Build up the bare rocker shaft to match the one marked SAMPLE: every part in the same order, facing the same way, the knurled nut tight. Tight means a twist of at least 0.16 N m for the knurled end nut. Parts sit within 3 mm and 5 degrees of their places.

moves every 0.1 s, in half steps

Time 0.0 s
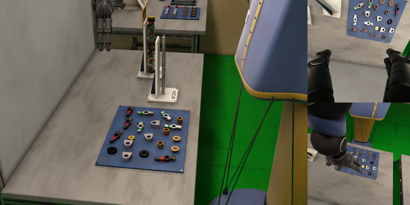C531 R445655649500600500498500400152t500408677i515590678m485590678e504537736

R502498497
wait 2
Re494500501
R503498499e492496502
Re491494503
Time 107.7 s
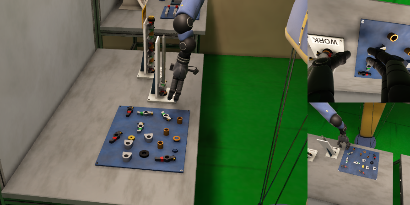C531 R517735669479598503491501400043t500467676i515532678m485532678e567589753

R481494394501494488500t500507498i500494499m500494498e409516420
R478494392499494490500t500501500i500499500m500499500e416516420
R479496395501494491500t500504500i500497500m500497500e419516415
R479496395501494491500t500499501i500499501m500500501e425516414
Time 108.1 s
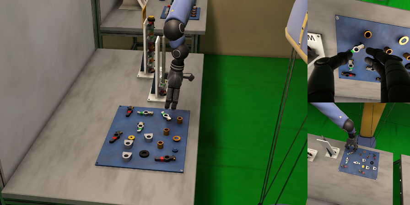C531 R513735649486599502495501400036t500471676i515529677m485528677e548593735

R477496396500494493500t500503500i500497500m500498500e434516415
R477496396500494493500t500499501i500500501m500501501e439518414
R480496396498494492500e443514412
R479496395498494492500i500501500m500501500
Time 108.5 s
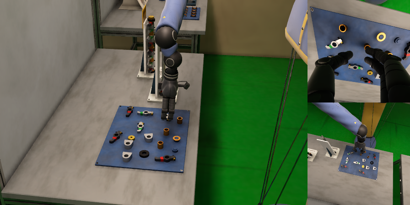C531 R508735623493600501500501400034t500471677i515528678m485528678e534596715

R477496396500494493500t500499500
R479498397500494493500
R482502404499494494500e464516414
R485510418499496494500e470514422
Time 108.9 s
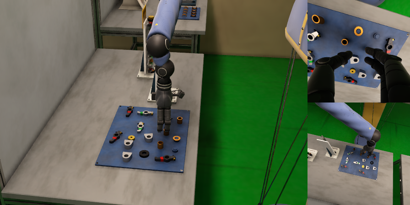C531 R503735601498600500505501400035t500471677i515528678m485528678e524599695

R489522447499498497500
R495530471
R499526490
R502514497
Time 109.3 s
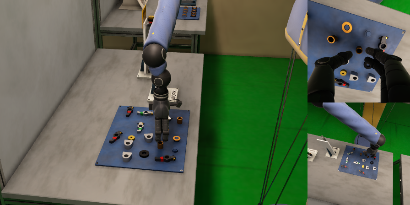C531 R501741593500600500506500400035t500471677i515528678m485528678e522603687

R504506498500498500500
hold
R501498498500500500500
hold
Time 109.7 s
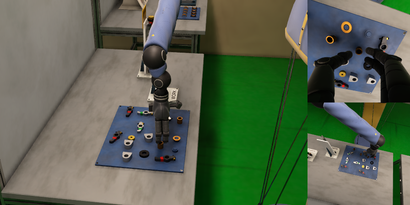C531 R502742593500600500507500400035t500471677i515528678m485528678e522604686

hold
R503510499
R502524501
R500534500
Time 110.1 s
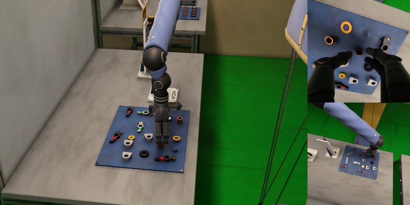C531 R502744593500600500507500400035t500471677i515528678m485528678e522606686

R501532498
R503524499
R503512499
R501504498
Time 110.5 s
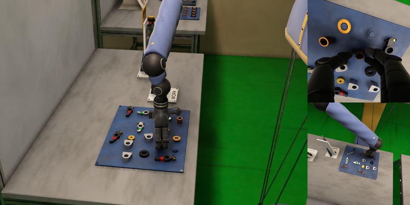C531 R502750594500600500507500400035t500471677i515528678m485528678e523610685

hold
hold
hold
Rt500509500i500492500m500492500
Rt500512500i500488500m500488500
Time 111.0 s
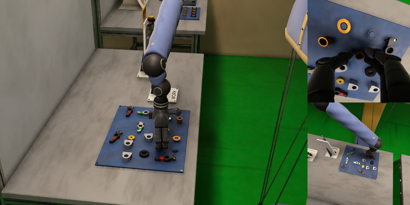C531 R501751594500600500507500400028t500475677i515525678m485525678e523610685

Rt500512500i500488500m500488500
Rt500502500i500499500m500499500
Rt500504498i500498499m500497499
Rt500507497i500497498m500495498
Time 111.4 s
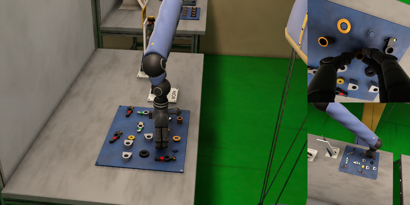C531 R501751594500600500507500400016t500481676i515519678m485520678e523610685

hold
Ri500495499m500494498
Rm500493498
Rt500506498
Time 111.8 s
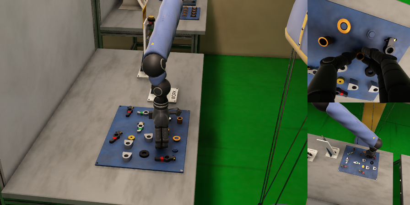C531 R501751594500600500507500400014t500482676i515517678m485519678e523610685

hold
R501492498
R501482498e497490501
R503470499e495480504
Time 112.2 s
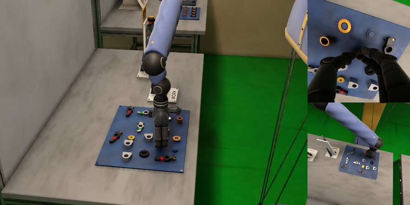C531 R501748594500600500507500400014t500482676i515517678m485519678e523609685

R504458501e495474511
R502446511e497468522
R501430527e501456539
R503422545
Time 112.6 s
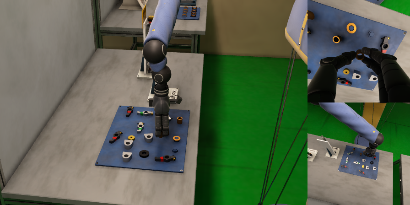C531 R502736598500600500507500400014t500482676i515517678m485519678e523601691

R506424564
R506424574
R505424575
R505424575e528440574
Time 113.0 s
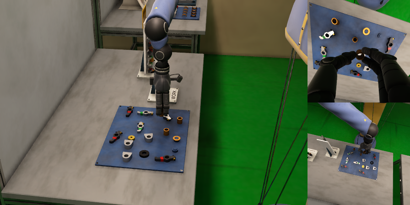C531 R503719614499600500507500400014t500482676i515517678m485519678e527590707

R506424574
R505422575
R505426575
R505424575
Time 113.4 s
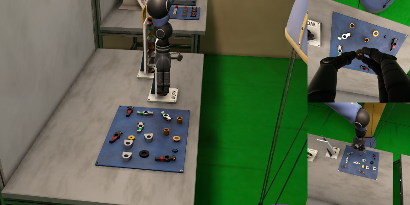C531 R503705629499600500507500400014t500482676i515517678m485519678e536577724

R505424575e548450568
R505424575e551450565
R506424574
R505424573
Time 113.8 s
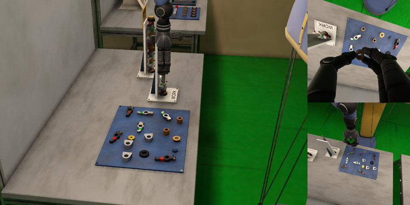C531 R504687648500600500507500400014t500482676i515517678m485519678e547567738

R505422575e560454559
R506424578
R506428578
R506434581
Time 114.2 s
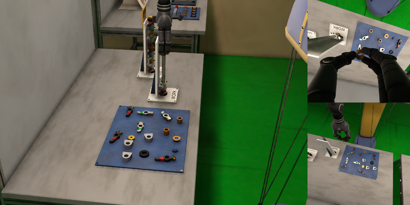C531 R505673663500600500507500400014t500482676i515517678m485519678e561558751

R506438585
R505448590e572478547
R506458595e574484547
R505468597e568480538
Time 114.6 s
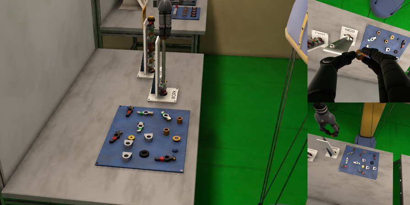C531 R506661687500600499507499400014t500482676i515517678m485519678e577553762

R507478598e566478534
R507490594e561480528
R507502587e551484521
R505512565i500496498m500493497
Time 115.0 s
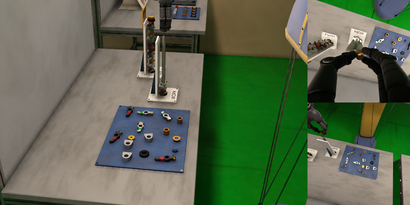C531 R507660705500600499507499400014t500482676i515517678m485519678e591548769

R504522534
R502524508
R501514498
R502504497
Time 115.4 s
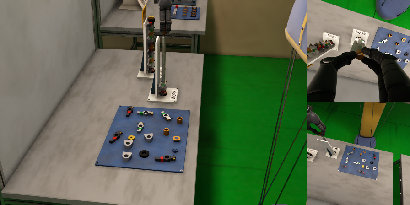C531 R507665710500600500507500400013t500482676i515517677m485519678e593550770

hold
hold
R502496497
hold
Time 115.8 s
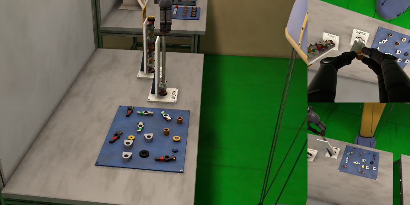C531 R507665710500600500507500400013t500482676i515517677m485519678e593550770

hold
R502506497
R502516497
R502520497
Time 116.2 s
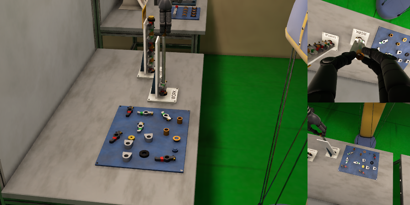C531 R507668710500600500507500400013t500482676i515517677m485519678e592551769

R502520497
R502516497
R503514499
R503512499
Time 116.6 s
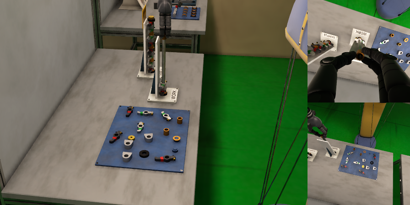C531 R507672710500600500507500400013t500482676i515517677m485519677e591553769

R504512498
hold
R503500499
hold
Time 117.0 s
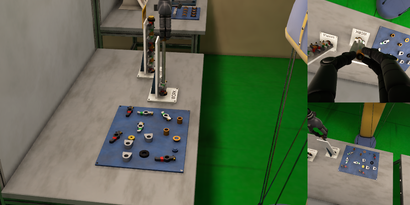C531 R507674710500600500507500400013t500482676i515517677m485519678e591553769

hold
R504512498501500506500
R505530496501500513500e518510509
R507540497503500521500e532518514
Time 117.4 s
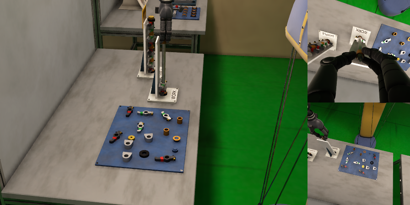C531 R507678710494600501507501400013t500482676i515517677m485519678e592555770

R508546496505500529500
R511548495505500532500
R509544497504500534500
R508548496504500534500
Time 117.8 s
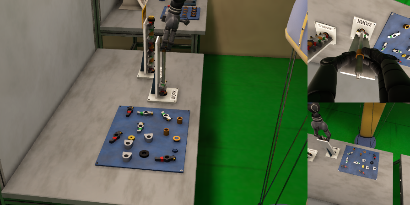C531 R508689709472596505506506400014t500482676i515517677m485519678e602561774

R508550496503500531500
R507562497502500523500e531528511
R507576497501500513500
R504584498
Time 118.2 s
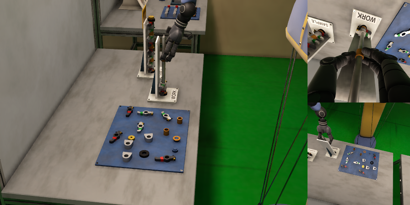C531 R508702709460592507505509401014t500481677i515517677m485519678e606567775

R504588498
R504586498498500503500e474530488
R506582499e474530488
R506570499e487540491
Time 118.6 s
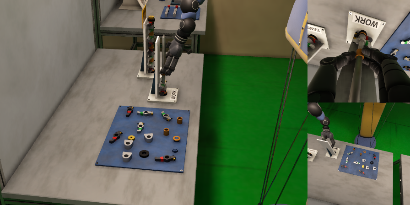C531 R508723709459591506505509400014t500481676i515517677m485519678e599573773

R506558499e492544490
R506542499e494530494
R504530501e493522493
R504518498
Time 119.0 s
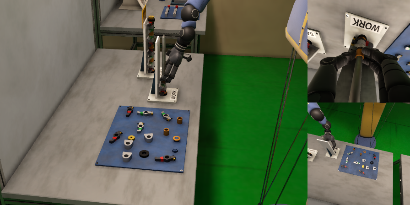C531 R508732709459591506505508400014t500481676i515517677m485519678e597580771

R504510498
hold
Ri500497500
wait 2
Rt500504499i500498500m500496499
Rt500499500i500500499m500499500
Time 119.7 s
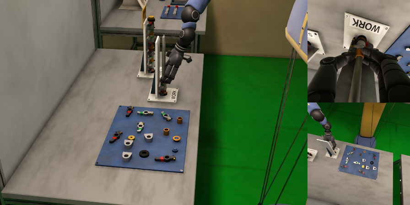C531 R508733709459591506505508400014t500481677i515517677m485519678e597581771

Rt500498500i500502500m500502500
Rt500497500i500503500m500503500
R503498499t500497499i500505500m500504499
Rt500492500i500509501m500508500
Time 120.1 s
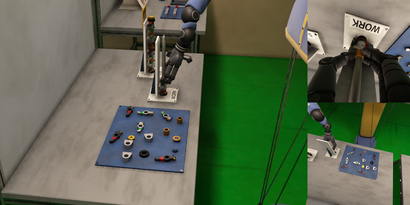C531 R508733709459591506505508400020t500478677i515520677m485522678e597581771

Rt500490500i500510501m500510500
Rm500507500
Rm500503500
Ri500502500
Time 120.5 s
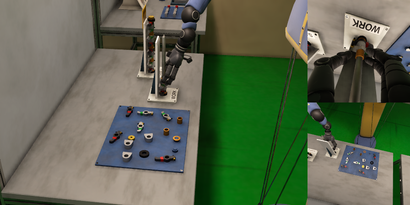C531 R508733709459591506505508400039t500468677i515529678m485530678e597581771

hold
Ri500501500
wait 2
R516492498t500492500i500509500m500508500
R532486499t500483500i500517500m500517500
R545482501t500479500i500522500m500522500e550502519
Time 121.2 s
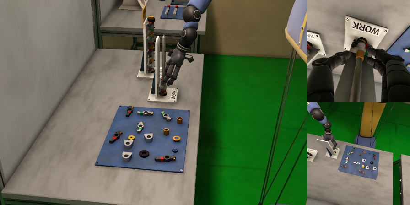C531 R511732710459591506505508400054t500461677i515537678m485537678e600580772

R553478497501502498500t500484500i500516500m500516500e554506519
R547482469498508496500e517506504
R531488439493514493500e473506490
R507496413491518489500e429512472
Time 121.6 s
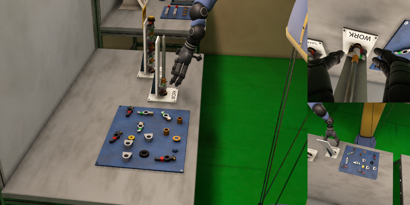C531 R520729705461592506501507400084t500446677i515552678m485552678e603581773

R489504401490520486500e405522459
R482506397491522484500e396528450
R482506397491526484500e393530441
R475504400488534485500e393526434
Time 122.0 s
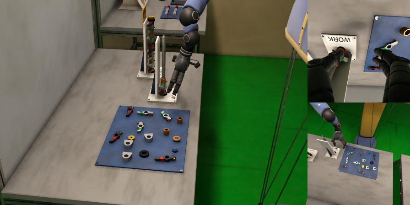C531 R519731685471595504485500401085t500445677i515553678m485553678e582587763

R465504407488542485500e398526430
R450504426487554484500e413524435
R438506445486564486500e429522441
R433506460487570487500e440522446
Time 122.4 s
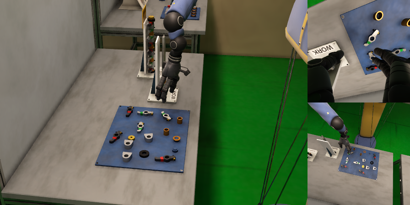C531 R508733666484599502445493417085t500445677i515553678m485553678e563592749

R432504472489572488500e452520454
R434502476492572487500e456522454
R434502476493570488500e457522452
R439508476495564489500
